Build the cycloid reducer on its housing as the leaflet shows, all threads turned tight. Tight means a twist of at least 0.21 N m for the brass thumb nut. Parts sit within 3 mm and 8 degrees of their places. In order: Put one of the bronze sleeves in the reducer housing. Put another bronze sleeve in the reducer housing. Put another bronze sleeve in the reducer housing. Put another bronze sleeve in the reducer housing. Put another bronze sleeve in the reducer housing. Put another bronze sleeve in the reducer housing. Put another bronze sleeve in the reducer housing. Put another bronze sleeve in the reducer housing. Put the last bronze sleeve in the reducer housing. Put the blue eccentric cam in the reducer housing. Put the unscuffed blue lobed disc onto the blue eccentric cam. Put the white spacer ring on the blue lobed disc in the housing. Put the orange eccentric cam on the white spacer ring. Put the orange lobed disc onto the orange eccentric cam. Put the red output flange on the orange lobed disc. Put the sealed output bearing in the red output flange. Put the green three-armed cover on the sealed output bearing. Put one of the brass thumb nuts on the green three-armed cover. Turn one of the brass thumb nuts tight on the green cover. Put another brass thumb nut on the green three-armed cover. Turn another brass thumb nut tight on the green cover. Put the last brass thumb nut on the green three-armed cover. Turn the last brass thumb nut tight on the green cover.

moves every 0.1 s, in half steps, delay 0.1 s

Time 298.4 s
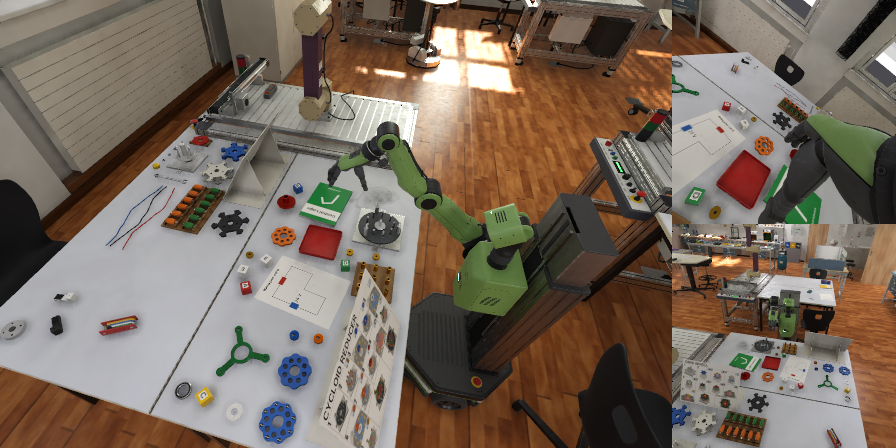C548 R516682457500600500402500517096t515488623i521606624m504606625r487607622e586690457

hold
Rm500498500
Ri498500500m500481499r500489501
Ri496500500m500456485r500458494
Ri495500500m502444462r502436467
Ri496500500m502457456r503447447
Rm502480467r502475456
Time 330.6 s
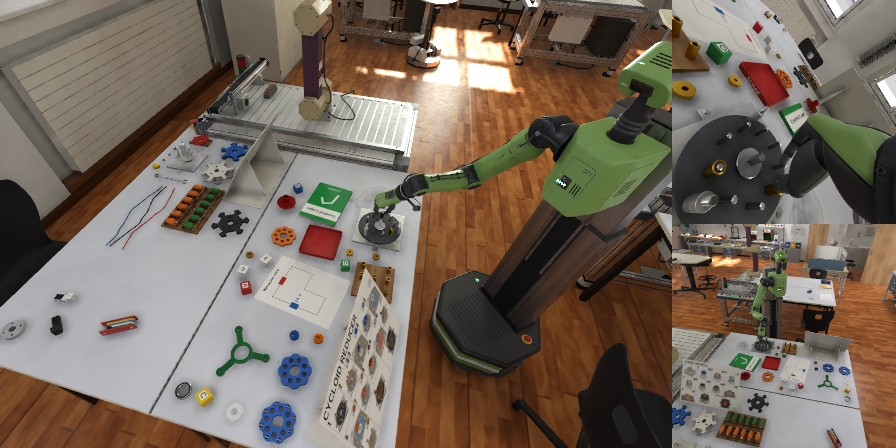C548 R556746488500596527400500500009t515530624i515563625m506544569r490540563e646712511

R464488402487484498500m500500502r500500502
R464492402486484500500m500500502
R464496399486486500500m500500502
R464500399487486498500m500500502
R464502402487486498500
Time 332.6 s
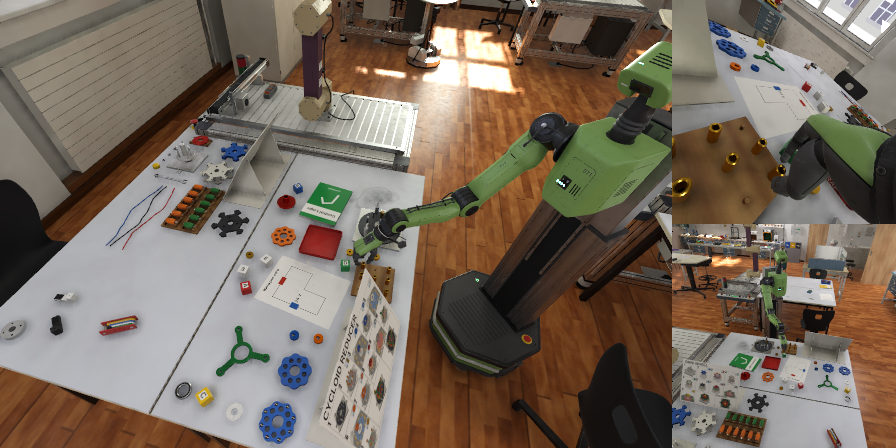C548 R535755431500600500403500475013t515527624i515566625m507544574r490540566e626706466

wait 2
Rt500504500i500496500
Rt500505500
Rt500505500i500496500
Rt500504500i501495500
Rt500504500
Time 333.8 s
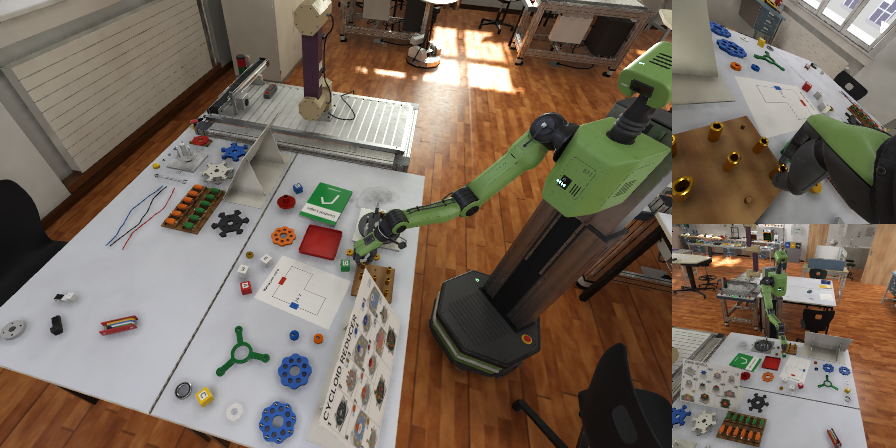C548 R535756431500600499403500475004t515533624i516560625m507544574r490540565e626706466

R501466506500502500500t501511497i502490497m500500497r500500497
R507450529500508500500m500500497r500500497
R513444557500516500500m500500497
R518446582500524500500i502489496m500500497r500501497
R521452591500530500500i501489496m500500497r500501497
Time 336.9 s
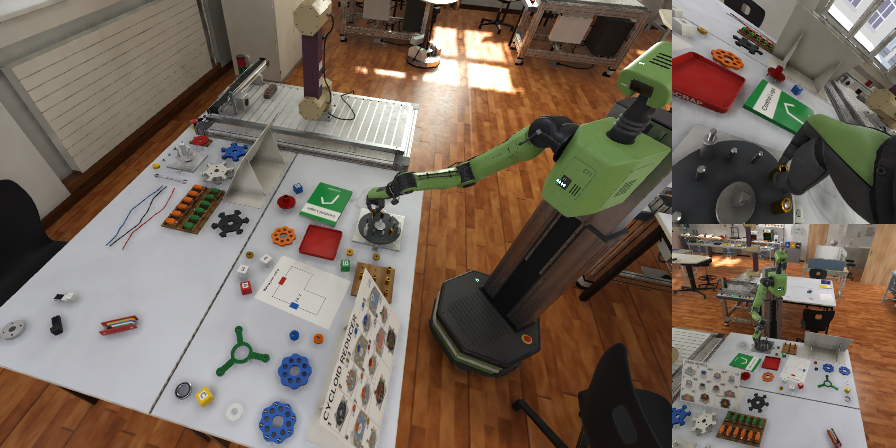C548 R549751496500600500415500552003t515534624i516559625m507544563r490542556e639710510

hold
hold
hold
Rt501506499i501495499
Rt501500500i500499500
Rt500499500i500501500
Rt500498500i500502500
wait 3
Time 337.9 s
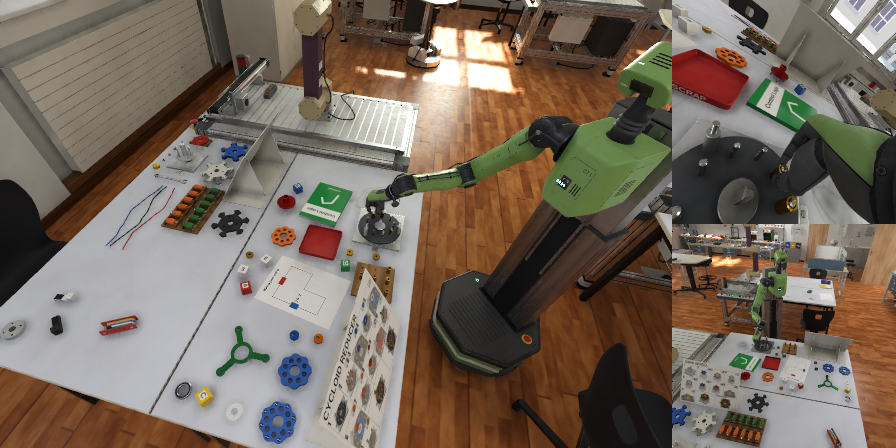C548 R549753496499600500414499550007t516531625i516561625m507544563r490542556e640710510

hold
R501492498
R502476497501504498500
R502464482501498498500i500501500m500500502r500499503
R504462455501484498500m500499504r500499504
R508470433503472499500i499501500r500499505
R511478426503466499500t499500500i499501500m500498505r500499506
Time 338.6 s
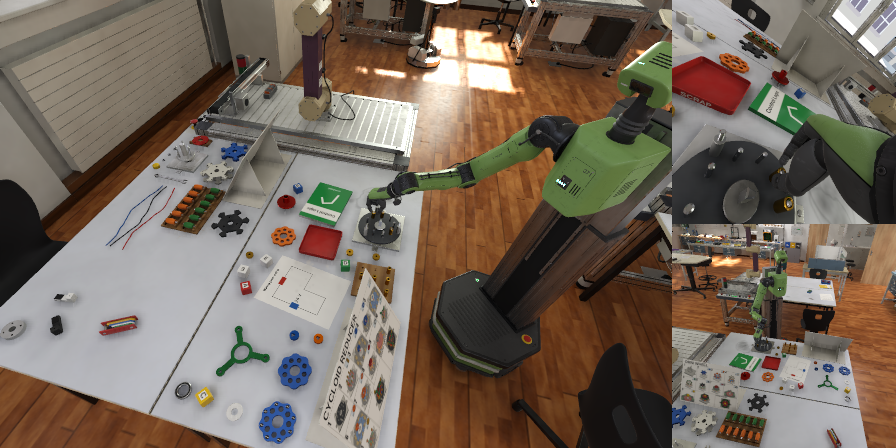C548 R550748492500600501412500547007t516531625i516562625m507544565r490542558e639710509

R512488424504464498500m499500506r500499505
R510492423504464498500i500501500r500499504
R510496420503464499500m499501504r500500503
R510496420503464499500m500500502
R511498421503464499500m500500502
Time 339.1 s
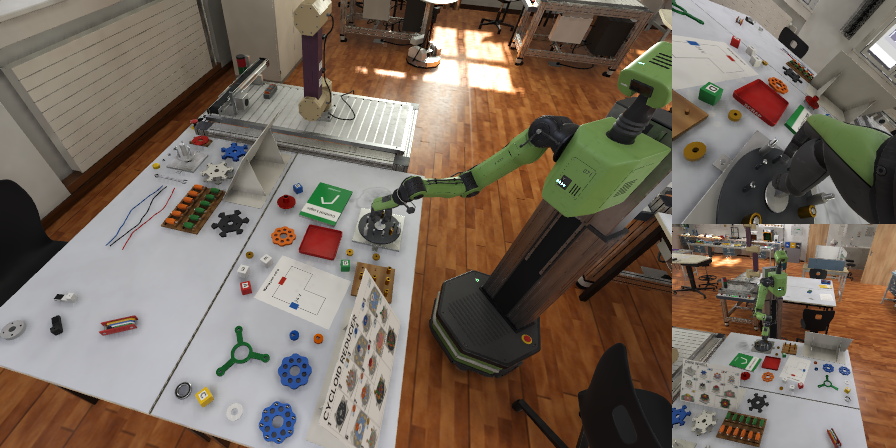C548 R552744473500600504402500517008t515531625i515563626m506543572r490540565e641714499

R513498420503464499500
R512502417503464499500m500501501
R512502417503464499500
R512502417503464499500
R513502415502464501500
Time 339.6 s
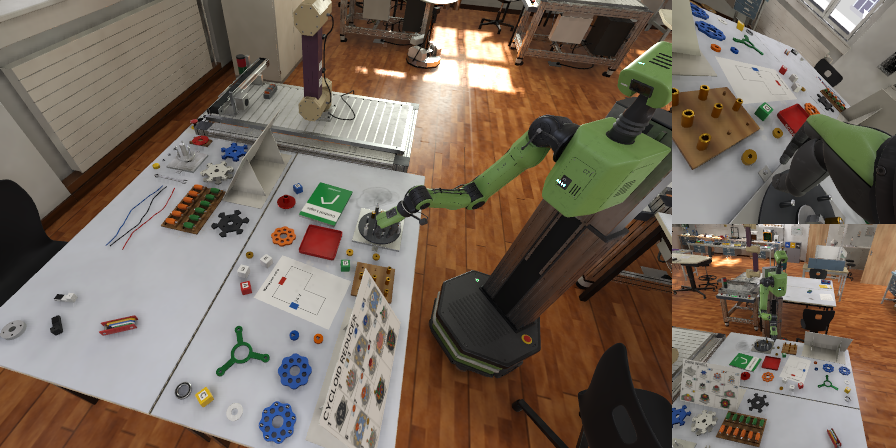C548 R555744453499600507401500485008t515531625i515564625m506543574r490541566e642717485

R514506413502464501500
R515508412502464501500
R512508417502466501500
R512512428502472501500
R509510451502480501500
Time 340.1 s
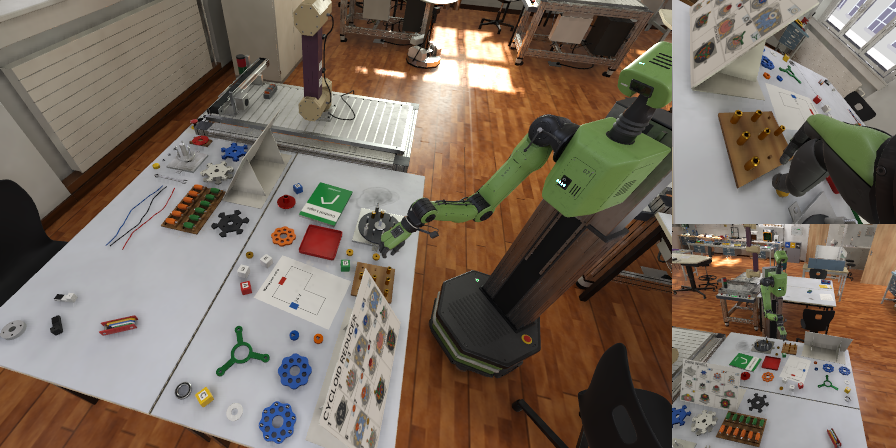C548 R558745432496600509411500455008t515531625i515564625m506544574r490541566e644717470

R504504476
hold
R501500498
hold
hold
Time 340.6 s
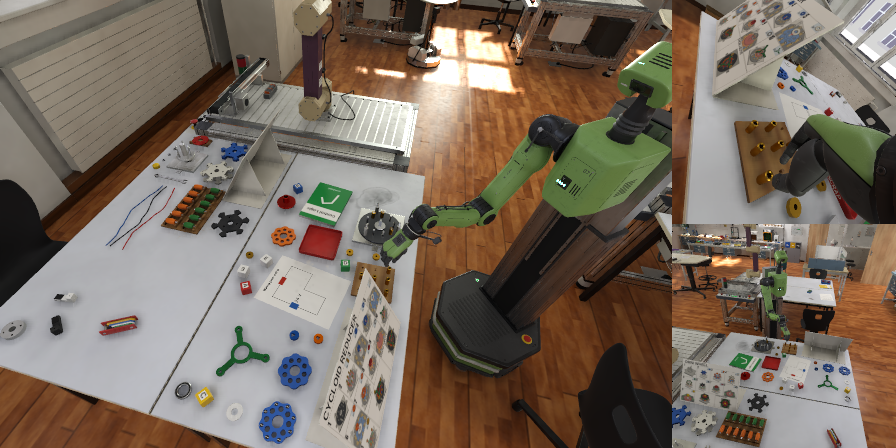C548 R559746425495599509415500447008t515531625i515564625m506544574r490541566e645717466

R501514498t500497500i500503500
R503528499
R502534501t500497500
R500532500
R500530500
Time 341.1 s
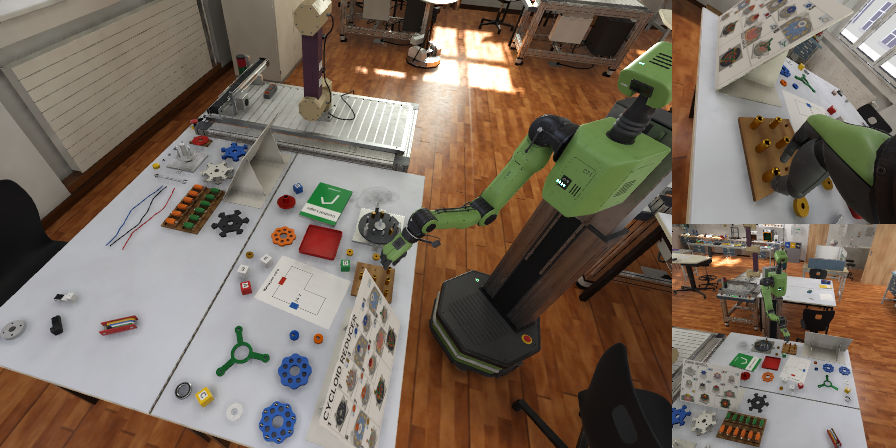C548 R559751425495599509415500447012t515528625i516566625m506544574r490541566e646717466

R502526501
R502514501
hold
hold
Rt500506500i500496500
Ri500495500
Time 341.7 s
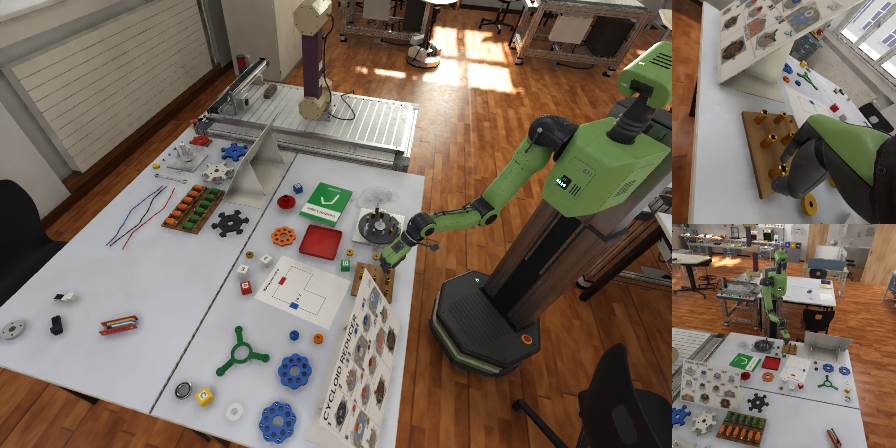C548 R560756425495599509415500447013t515527625i516566625m506544574r490541566e647718466

Rt500506500i500495500
Rt500505500i500494500
Rt500505500i500494500
Rt500503499i500497499
Rt501507497i501493497m500500498r500500498
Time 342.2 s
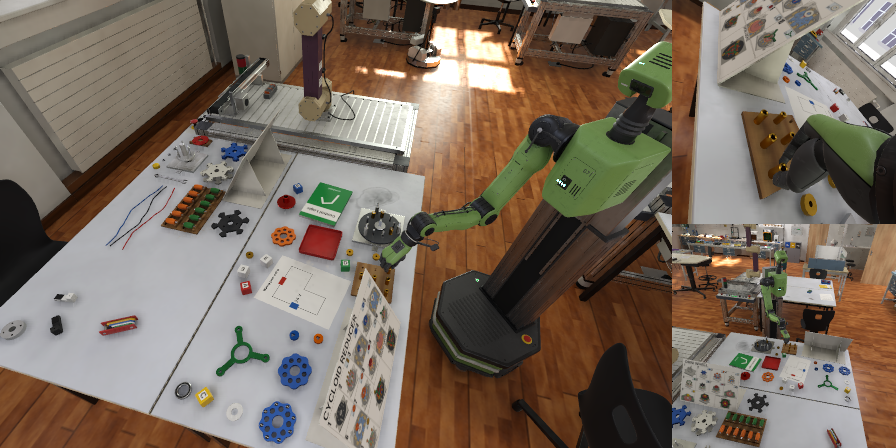C548 R560756425495599509415500447004t515533625i515561626m506544574r490541566e647718466

Rt501511496i502489496m500500497r500500497
R500498500t501512496i502489496
R500484500t501512496m500500497r500500497
R499468504500502500500m500500497r500500497
R503456528500510500500m500500497
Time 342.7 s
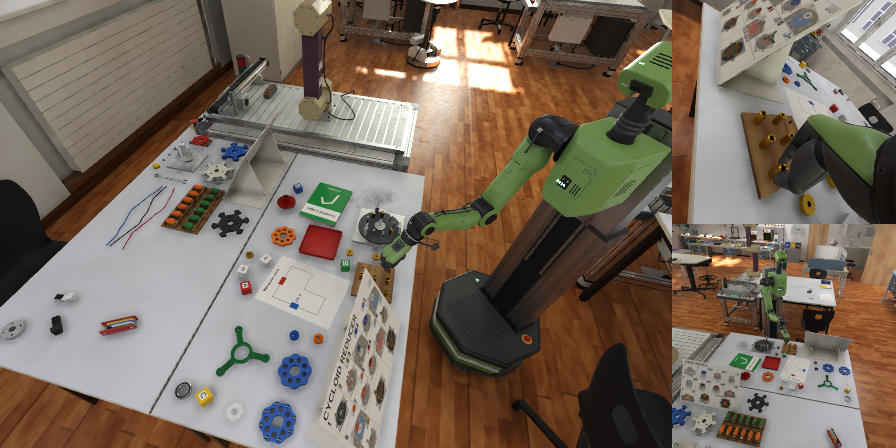C548 R560754425495599509415500447003t515534624i516560625m506544571r490541562e647718466

R507452558500518500500t501511497m500500497r500500497
R510458586500526500500
R511466599500532500500m500500497r500501497
R512476601501536498500
R510480600501538498500m500500497r500501498
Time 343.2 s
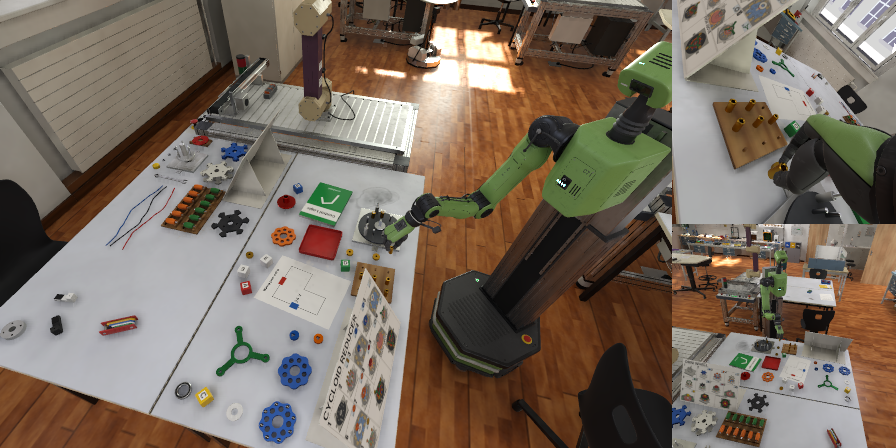C548 R562744444496599509406500466003t515534624i516560625m506544566r490541558e647719477

R511484596500538500500
R510488593500536500500m500501497r500501498
R509490588501536498500
R508492585501536498500
R508494582500536500500
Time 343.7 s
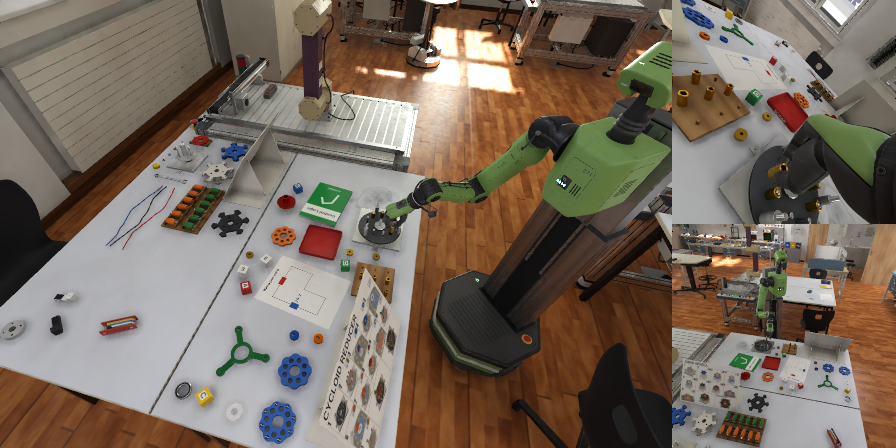C548 R565740467500600510400501499003t515534624i516560625m507545563r490542556e648718497

R508496578500536500500
R508498575501538498500
R508502570501536498500
R507510562500532500500
R505514551500524500500
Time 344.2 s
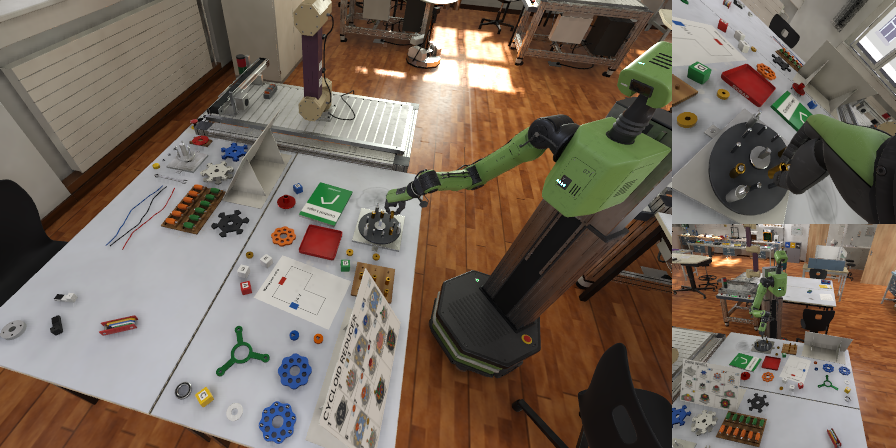C548 R567740486504599509405501531003t515534624i516560625m507545563r490543555e649713511

R503510531500514500500
hold
hold
hold
hold
R499504502
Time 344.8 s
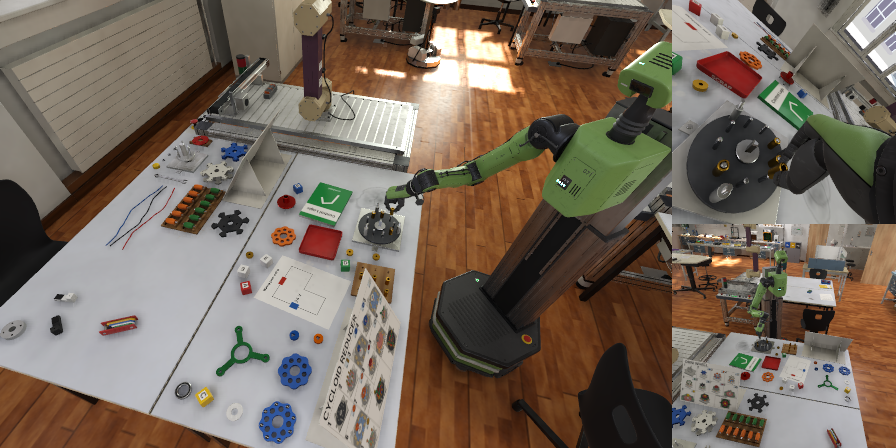C548 R567742491504599509408500539003t515534624i516560625m507545563r490543555e650711516

R499508504502498501500
R501518503503494499500
R502528501501492498500
R500534500500492500500
R500534500499492502500
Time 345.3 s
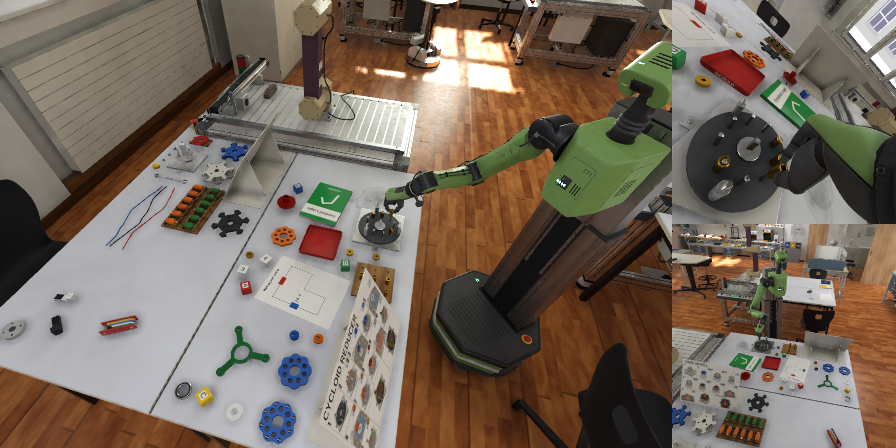C548 R567746492504599510407500536003t515534624i516560625m507545563r490543555e651712516

R500534500499490502500
R500532500500490500500
R500520500
hold
hold
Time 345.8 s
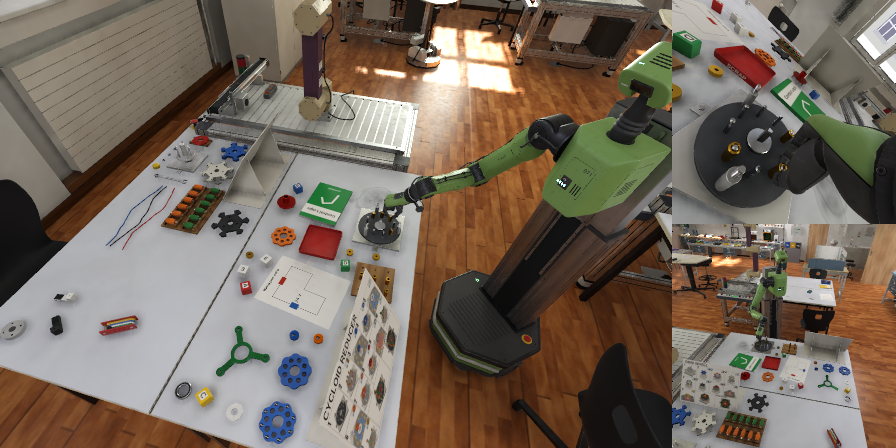C548 R567753492503599510404500529003t515534624i516559625m507545563r490543555e654713516

hold
Rt501506498i501495498
Rt500499500i500499500
Rt500498500i500502500
Rt500498500i500503500
hold
Rt500499500
R498492499500502500500i500499500
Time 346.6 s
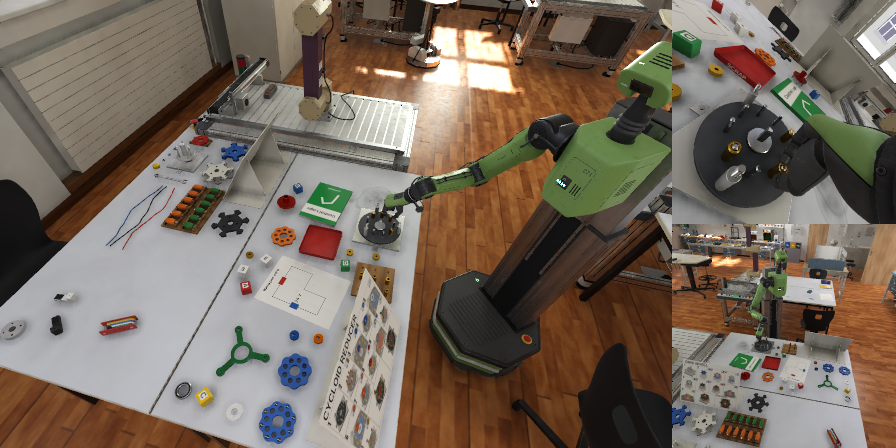C548 R567753492503599510404500529008t515531625i516563625m507545563r490543555e654713516

R499476497500506500500t500499500i500499500m500500502r500499503
R494464479500500500500i499500500m500497504r500499505
R485462450497488501500m500499507r500499505
R476466424497476501500m500499504r500499506
R473474410497468501500m500500503r500499505
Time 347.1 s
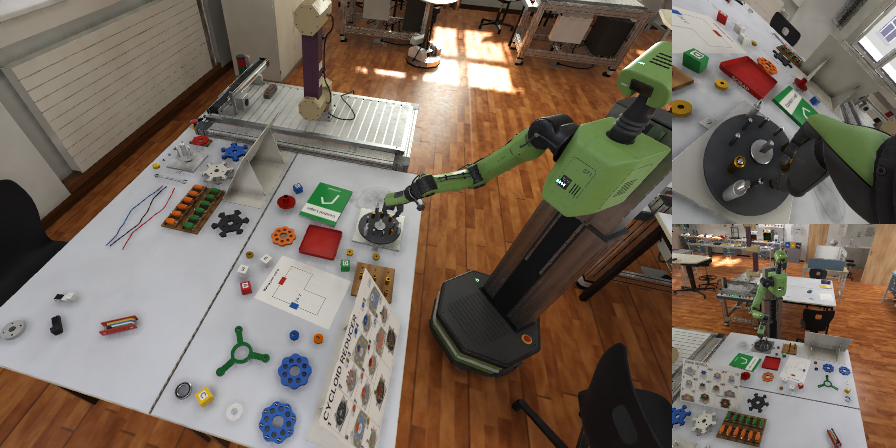C548 R565747485503600509403500525008t515530625i515563625m507543568r490541560e651713513

R470484404497464501500m500501504r500499504
R471490399494466501500r500500503
R469490398494466501500m500501504
R470494396496468499500r500500501
R469496398496470499500
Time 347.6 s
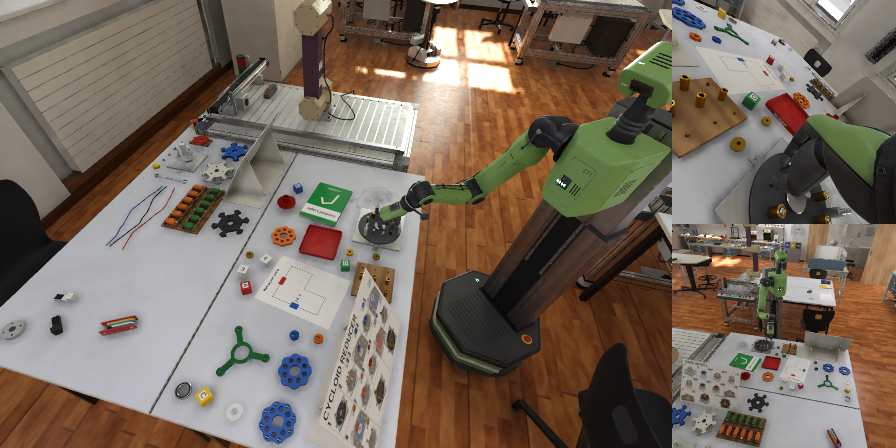C548 R557743460500600506400500495008t515530624i515563625m507544573r490541566e645717494

R469498398496470499500m499500501
R469500398496472499500
R470502396494474501500
R472504397494476501500
R471508399496478499500
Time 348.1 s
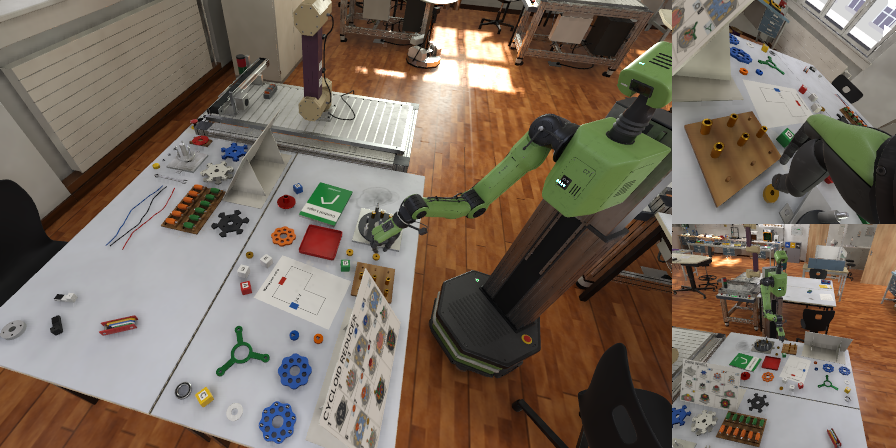C548 R550743434500600503404500471008t515530624i515563625m506544574r490540566e637714473

R473514410496480499500
R480520429497486501500
R489518455497492501500
R494508479
hold
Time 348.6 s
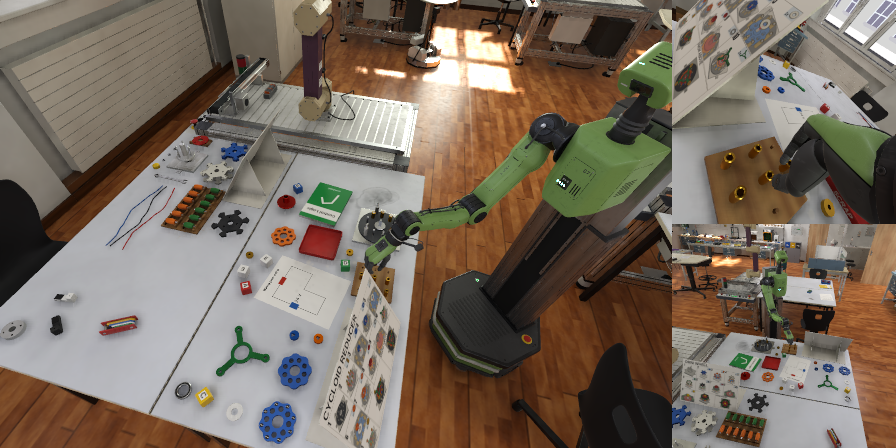C548 R544747416500600500409500458008t515530624i515563625m506544574r490540566e631708459

R500498500500500500500
hold
hold
R503522499t500497500i500503500
R503542499
R503548499
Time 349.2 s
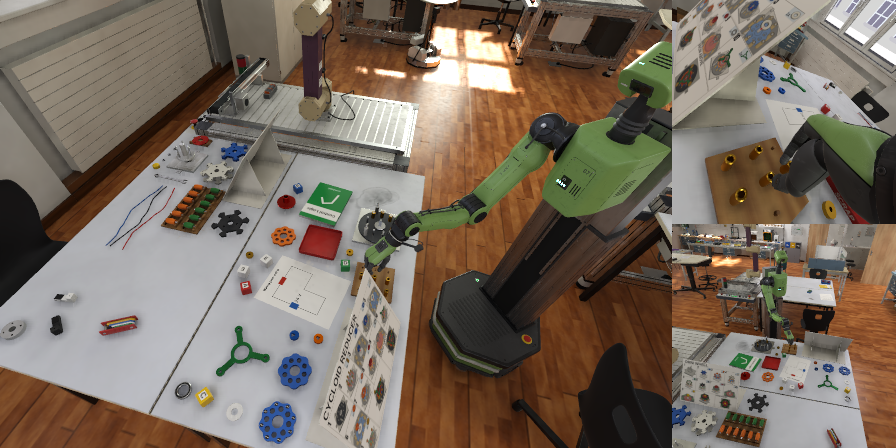C548 R544748416500600500409500458009t515530624i515563625m506544574r490540566e631708459

R500536500
R502522501
hold
hold
hold
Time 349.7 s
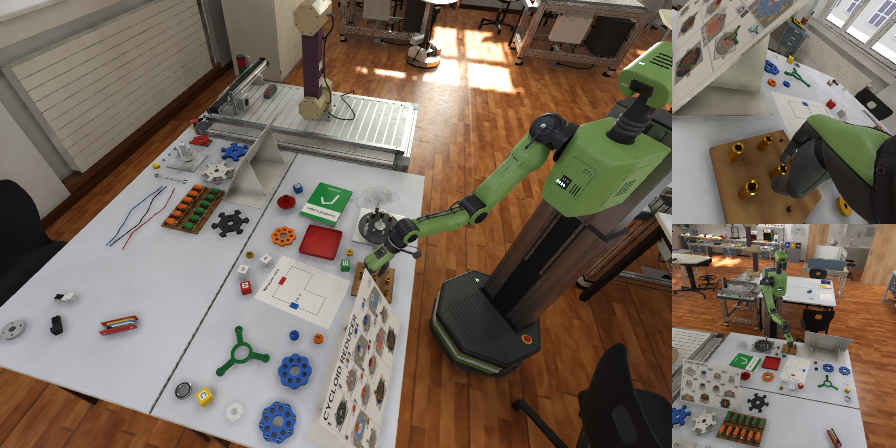C548 R545756416500600500409500458012t515527625i516565625m506544574r490540566e632708459

Rt500506500i500497500
hold
Rt500506500i500497500
Rt500505500i500496500
Rt500505500
Rt500500499i500498500
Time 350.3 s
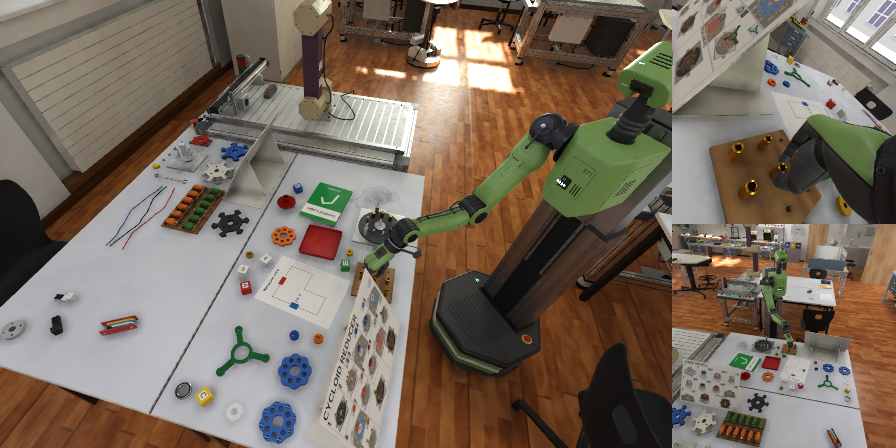C548 R545756416500600500409500458005t515533625i516562625m506544574r490540566e632708459

Rt500504498i500497499
Rt501508497i501492497m500500498r500500497
R500498500t501512496i501490496m500500497
R499482502500502500500r500500497
R499466509500504500500m500500497r500500497
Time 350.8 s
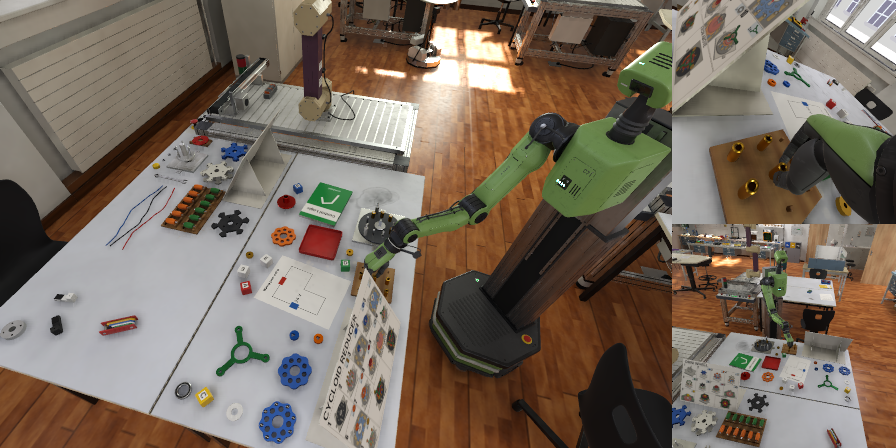C548 R545756416500600500409500458003t515534624i516561625m506544572r490540564e632708459

R498454535500510500500m500500497
R499452567500520500500t501510497m500500497r500500497
R498454590500528500500m500500497r500501497
R499458600500532500500
R498464604501534498500m500500497r500501497
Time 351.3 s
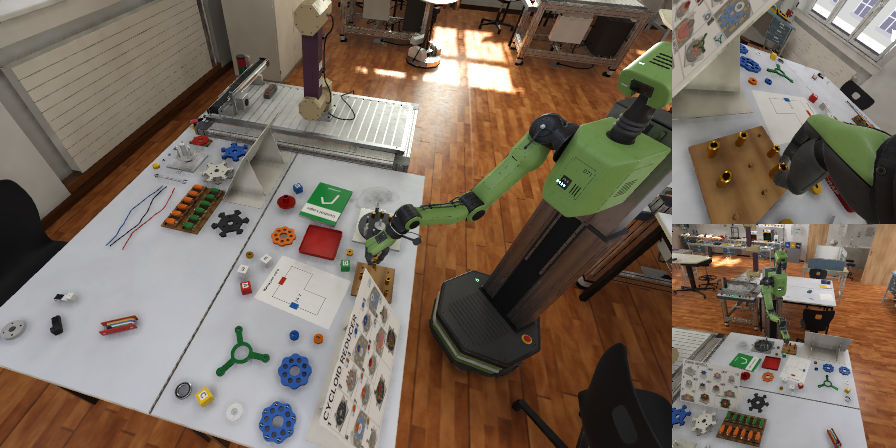C548 R544745428500600500405500470003t515535624i516561625m506544568r490541560e632711466

R497466606501536498500
R497470606500538500500m500500497r500501498
R498474604500538500500
R497480602501538498500m500501497r500501499
R497484599501538498500
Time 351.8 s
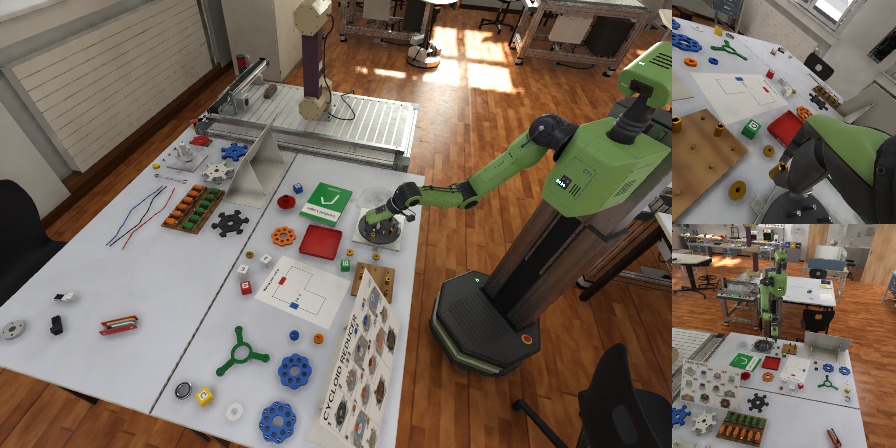C548 R544737454500600499400500502003t515535624i516561625m506545564r490542556e632712484

R499488595500538500500
R497494594500538500500
R499504593500538500500
R498516590501536498500
R500532569501524498500
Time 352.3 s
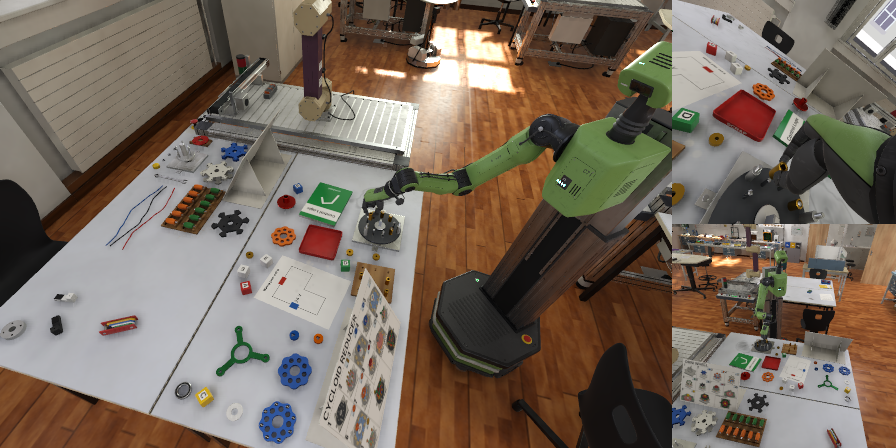C548 R543735478500600499407500536003t515535624i516561625m506546562r490543556e631709499

R499542545500512500500
R502532523500504500500
hold
hold
hold
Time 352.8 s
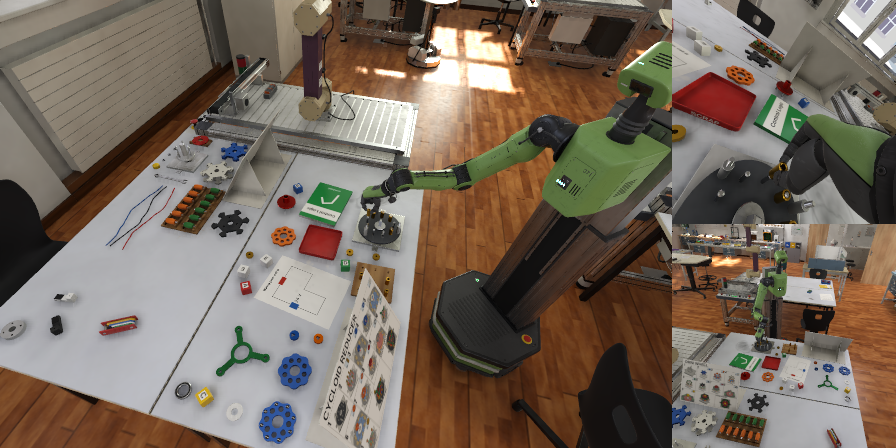C548 R543742489500600500412501547003t515535624i516561625m506546562r490543556e633708504

R499504502501498503500
R499510502
R499520502499496502500
R498526499500496500500
R500532500500494500500
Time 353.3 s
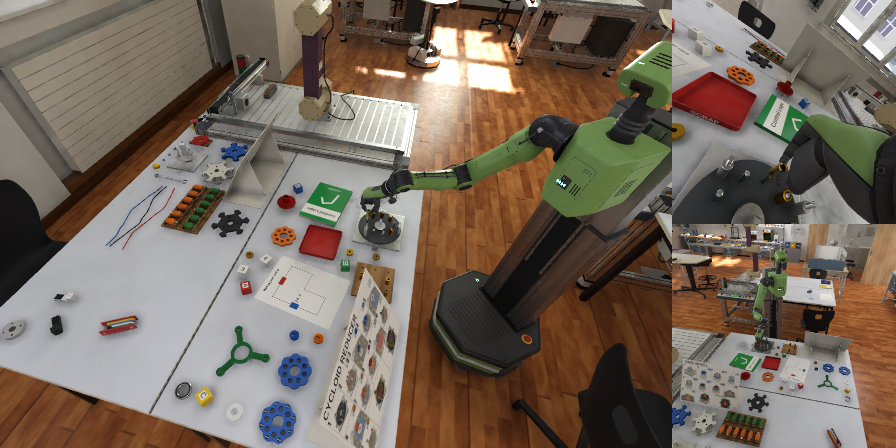C548 R542744489499600500411499545003t515535624i516561625m506546562r490543556e634708505

R500532500500494500500
R500534500500494500500
R500530500499494502500
R500520500
hold
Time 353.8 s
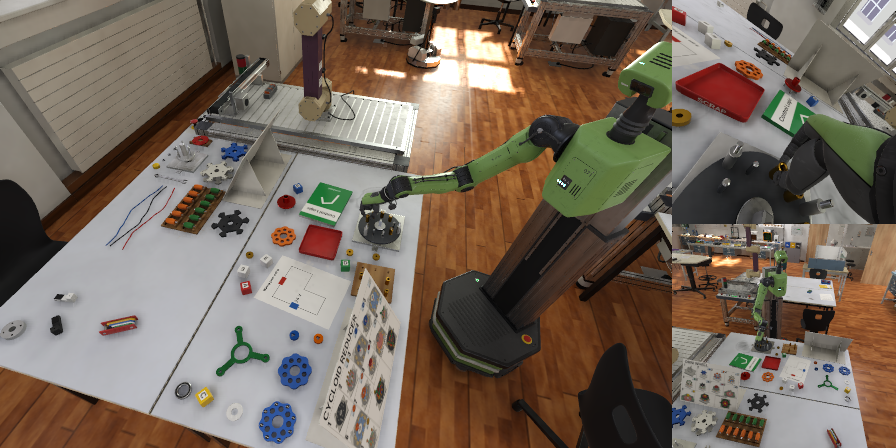C548 R543752489499600500409499541003t515535624i516560624m506546562r490543556e636710504

R500500500500500500500
hold
Rt500508498i501493498
Rt500503499i500498499
R498496499t500499500i500501500
R498482499500502500500
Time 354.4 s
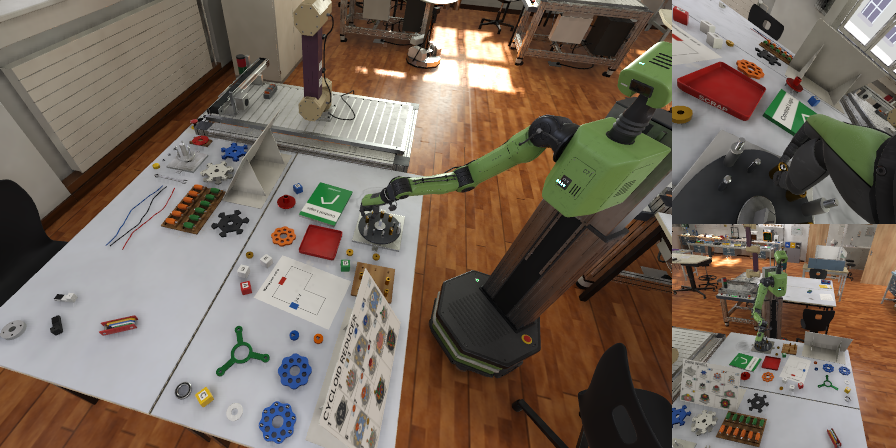C548 R543753489499600500409499540004t515534624i516561624m506546562r490543556e636710504

R497462493500504500500
R495446468500496500500
R492442440501484498500t500498500m500500502r500499502
R487454415501472498500m500500504r500499505
R485470404501466498500i500501501m500499505r500497506
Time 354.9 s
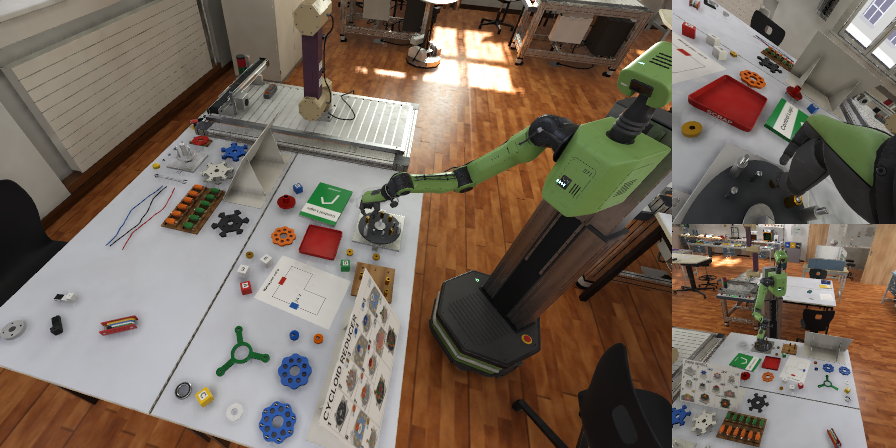C548 R542744483499600500407499537006t515533624i516562624m506546562r490543556e633709501

R484486394500462500500m500498508r500498506
R485496392500460500500t500499500m500499505r500499505
R485502389500460500500m500500502r500500504
R483506388500462500500m500500502
R483510385500464500500m500500502
